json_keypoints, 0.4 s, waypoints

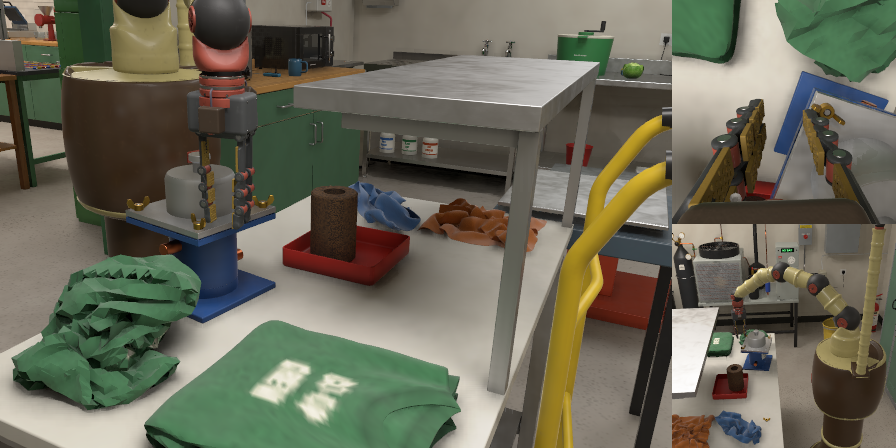R 685 -384 191, -1 0 -100, -94 -34 1, 38. Camera 1329 -1020 483, -54 78 -33, 82 57 3
{"arm": {"points": [686.2, -384.6, 311.4, 712.0, -374.1, 191.1, 657.0, -393.9, 191.7]}}

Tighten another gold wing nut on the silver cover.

{"arm": {"points": [656.5, -409.8, 323.0, 683.3, -399.5, 202.8, 628.4, -419.4, 203.1]}}
